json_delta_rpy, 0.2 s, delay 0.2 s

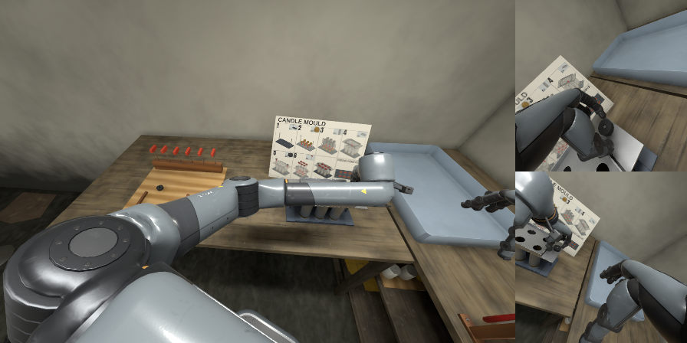R 515 -329 297, 0 -1 -100, 99 15 -1, 96, tips 17 -13 122, 29 106 123, 6 107 125, -18 107 121. L 650 -109 155, 2 -1 -100, -100 4 -2, 25, tips 17 -18 123, 26 -75 125, 6 -44 73, -13 -40 65. Base. Head 27 45. Camera 123 37 647, 63 32 -70, 46 -89 0

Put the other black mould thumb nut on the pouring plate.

{"left": {"position": {"x": -2.2, "y": 8.9, "z": 26.1}, "rotation": {"roll": 0.0, "pitch": 0.0, "yaw": 0.5}}}
